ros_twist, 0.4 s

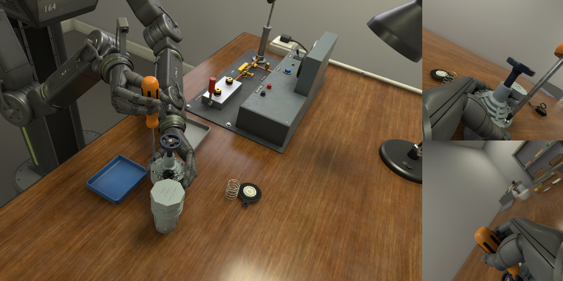R 575 -221 246, 99 14 -9, 14 -99 0, 12, tips 13 26 104, 21 52 106, 5 49 104, -9 36 47, -18 35 43. L 601 -223 70, 8 -95 -31, -100 -8 -1, 71, tips 12 1 104, 18 -87 105, 3 -79 106, -11 -77 103, -23 -77 90. Camera 840 -581 566, -29 69 -67, 87 49 12

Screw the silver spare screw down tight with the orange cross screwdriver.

right_twist: {linear: {x: 0.000, y: 0.000, z: 0.000}, angular: {x: 0.00, y: 0.00, z: 0.00}}
right_gripper: {position: 0.019}
right_thumb: {thumb_x: 0.002, thumb_y: -0.019, thumb_z: 0.003}
right_index: {index_x: 0.001, index_y: 0.016, index_z: 0.002}
right_middle: {middle_x: 0.000, middle_y: 0.013, middle_z: 0.002}
right_ring: {ring_x: 0.000, ring_y: 0.000, ring_z: 0.000}
right_little: {little_x: 0.000, little_y: 0.000, little_z: 0.000}
left_twist: {linear: {x: 0.000, y: 0.000, z: 0.000}, angular: {x: 0.00, y: 0.00, z: 0.00}}
left_gripper: {position: 0.056}
left_thumb: {thumb_x: 0.000, thumb_y: 0.000, thumb_z: 0.000}
left_index: {index_x: 0.000, index_y: 0.000, index_z: 0.000}
left_middle: {middle_x: 0.000, middle_y: 0.000, middle_z: 0.000}
left_ring: {ring_x: 0.000, ring_y: 0.000, ring_z: 0.000}
left_little: {little_x: 0.000, little_y: 0.000, little_z: 0.000}
